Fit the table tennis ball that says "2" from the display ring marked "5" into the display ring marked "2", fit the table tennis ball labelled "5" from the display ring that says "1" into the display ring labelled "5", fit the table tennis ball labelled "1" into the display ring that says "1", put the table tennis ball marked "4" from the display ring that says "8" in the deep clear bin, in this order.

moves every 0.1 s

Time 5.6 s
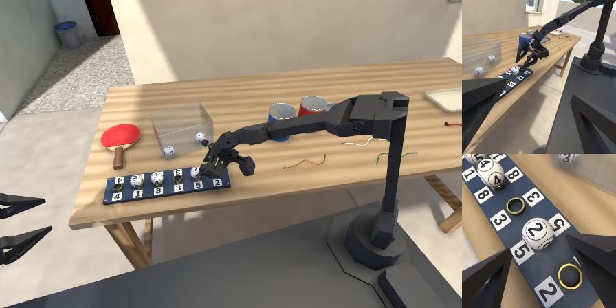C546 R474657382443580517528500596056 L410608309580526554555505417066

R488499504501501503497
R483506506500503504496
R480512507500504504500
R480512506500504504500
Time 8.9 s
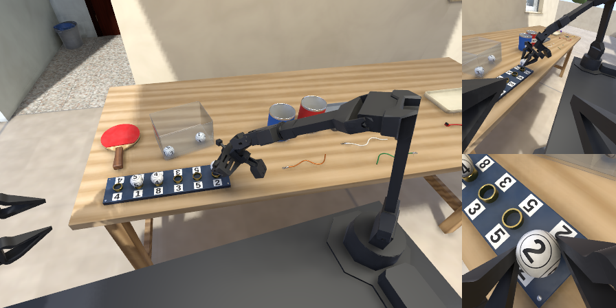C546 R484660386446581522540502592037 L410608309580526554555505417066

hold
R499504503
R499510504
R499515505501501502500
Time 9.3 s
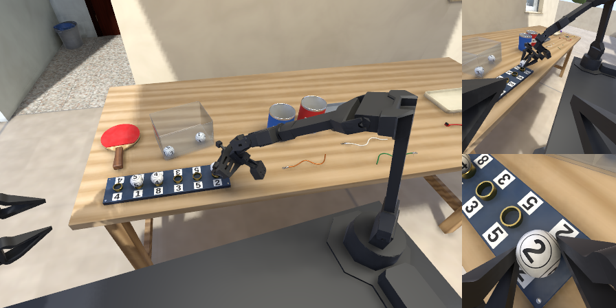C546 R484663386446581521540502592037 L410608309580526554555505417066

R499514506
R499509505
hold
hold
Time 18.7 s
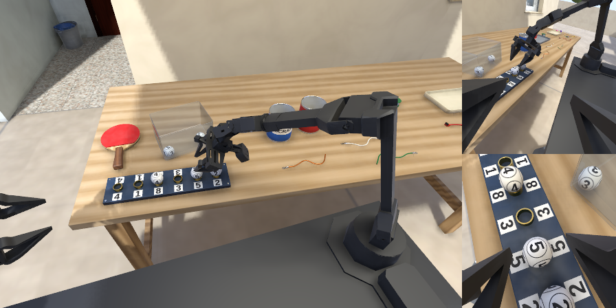C546 R469651384440579508499489599056 L410608309580526554555505417066

R509432534528476492500
R508450545535468488500
R506466554538464485500
R503479558539463482500
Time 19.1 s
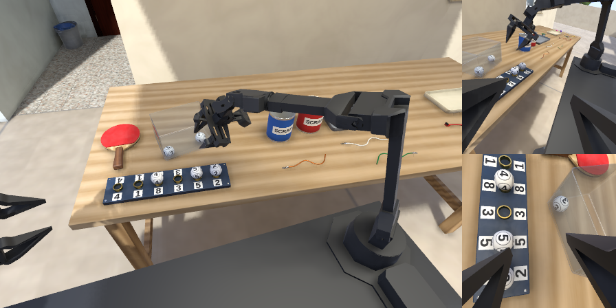C546 R471636396446582516465460585056 L410608309580526554555505417066

R502490558538463480500
R502492558537462479500
R502492558536462477500
R503491559534462476500
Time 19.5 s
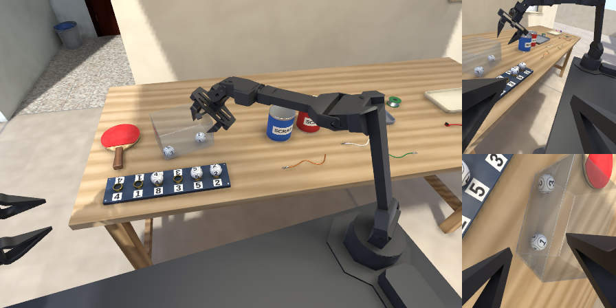C546 R472636413456585529424448539056 L410608309580526554555505417066

R503490560533462474500
R503489559532462473500
R503491557530464473500
R503493553526468474500
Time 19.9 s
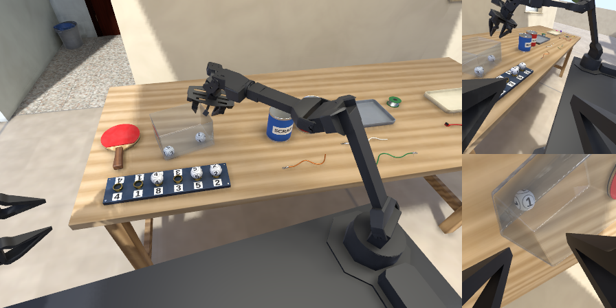C546 R472636431467585541406471484056 L410608309580526554555505417066

R502497542520476480500
R502500530514485487500
R501498518509492494500
hold
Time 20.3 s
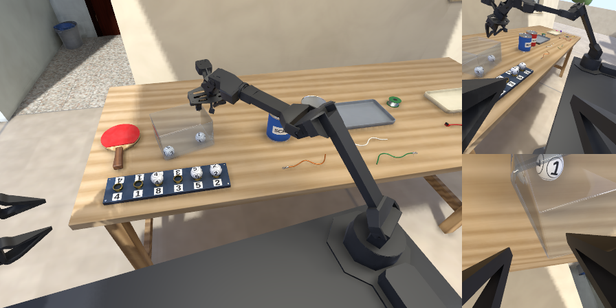C546 R473639441473583548409495459056 L410608309580526554555505417066

hold
hold
R497490502503500503480
R497494499
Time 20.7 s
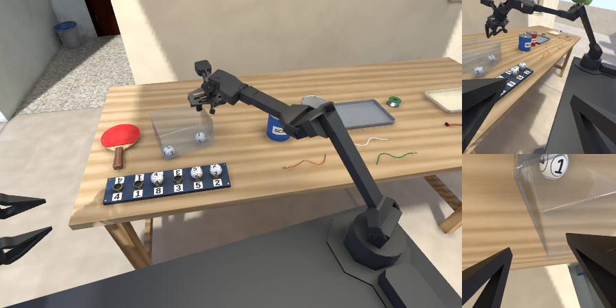C546 R473640442473583549409496458050 L410608309580526554555505417066

R497506499
R498513498
R497506499
hold
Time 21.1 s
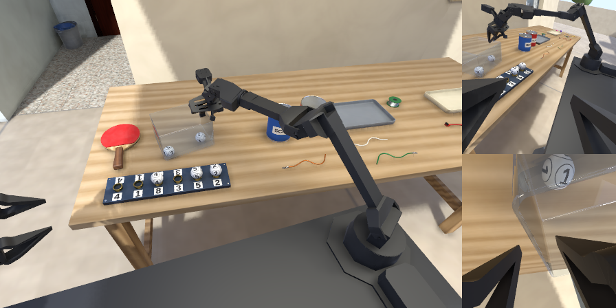C546 R473648441473583549409496459036 L410608309580526554555505417066

hold
hold
R497485500502500502464
hold
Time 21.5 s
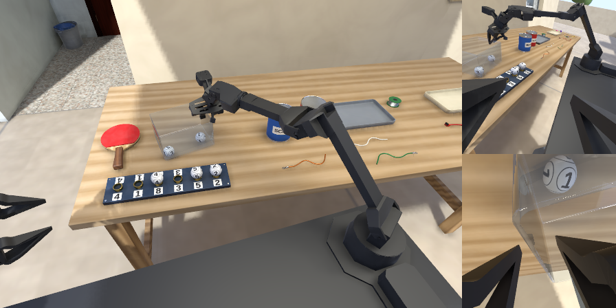C546 R473649441473583549409496458030 L410608309580526554555505417066

hold
hold
hold
hold
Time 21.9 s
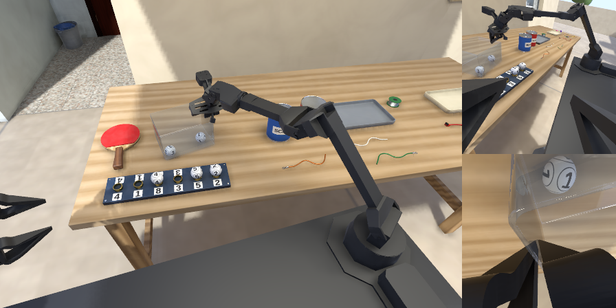C546 R473649441473583549409496458002 L410608309580526554555505417066

R501481499503501501500
R507479496504502500500
R518479493504505499500
R528480490503508500500
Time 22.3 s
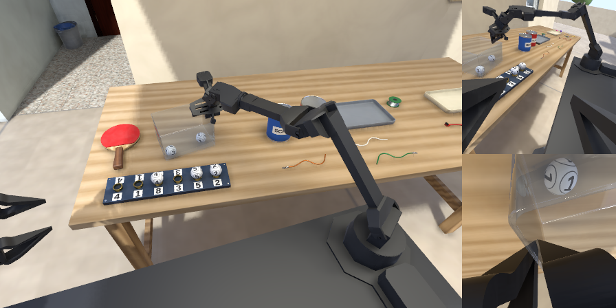C546 R475649440476583551408497461002 L410608309580526554555505417066

R537481488503511500500
R543482487503513501500
R546484485503514501500
R547484484503514501500
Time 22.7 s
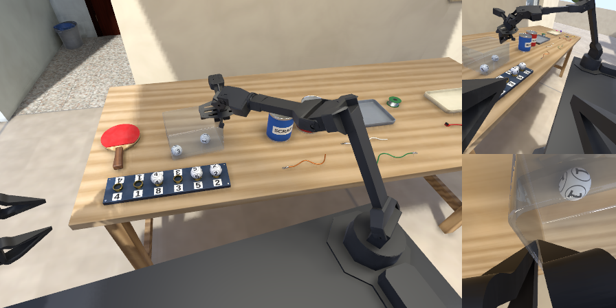C546 R487649435484583553403498475002 L410608309580526554555505417066

R546485484503513501500
R545486484503513500500
R542487485502512500500
R539488485502511500500
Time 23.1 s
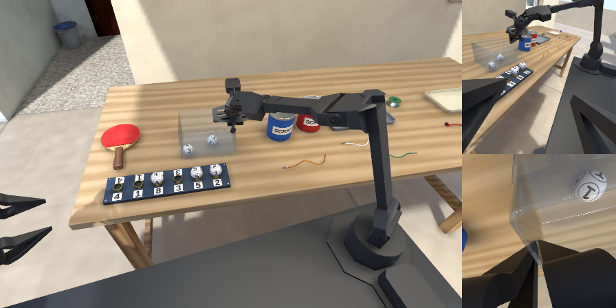C546 R500649428493583555400498491002 L410608309580526554555505417066

R536489486502510500500
R534490487502510499500
R532490489502509499500
R530491490502509499500
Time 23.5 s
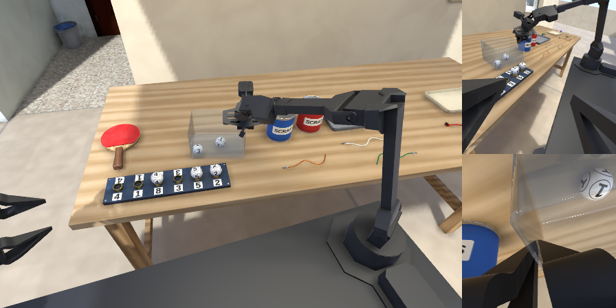C546 R510649423500583555400498503002 L410608309580526554555505417066

R528491491502508499500
R526492492501507500500
R524492492501506500500
R522493493501506499500
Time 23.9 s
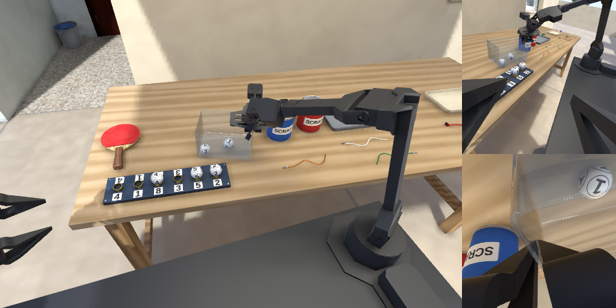C546 R517649420505583555401498512002 L410608309580526554555505417066

R520493494501505499500
R517493495501504499500
R514493496501503499500
R512493497501503500500
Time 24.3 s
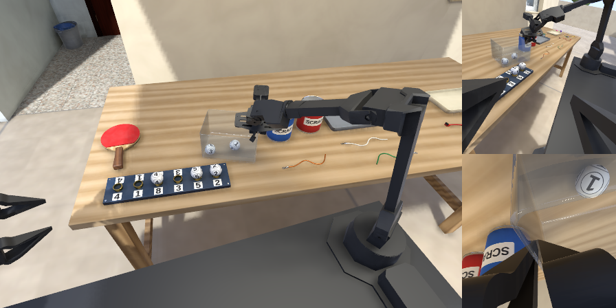C546 R522650418508583555401498517002 L410608309580526554555505417066

R510493498
hold
R506493501501501500500
hold
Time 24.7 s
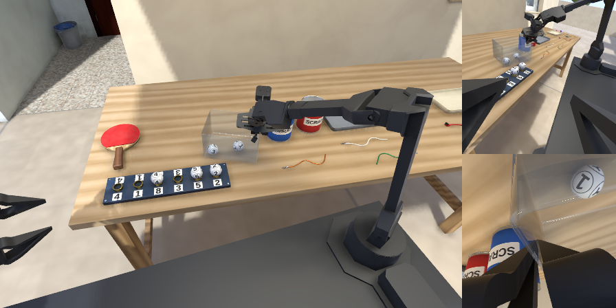C546 R523650417509583554402498519002 L410608309580526554555505417066

hold
R505493501501501500540
R505493501501501500540
R505493501501501500540
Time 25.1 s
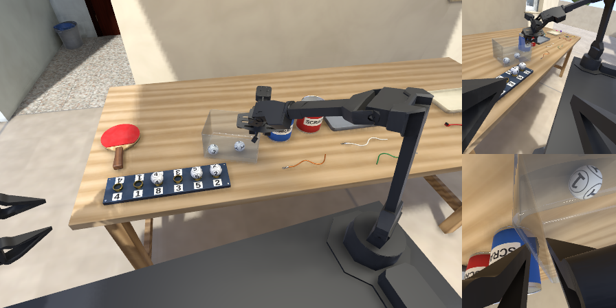C546 R524650417510584554402499519033 L410608309580526554555505417066

R503492502502500500519
hold
hold
R499483502502500502500
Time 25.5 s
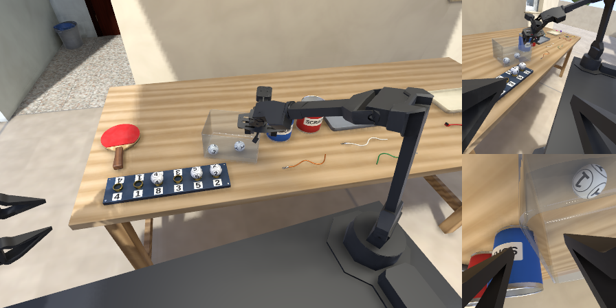C546 R524650417510583554402500519052 L410608309580526554555505417066

R495468503502500504500
R489459505499502506500
R483456508495506508500
R480463508490510509500
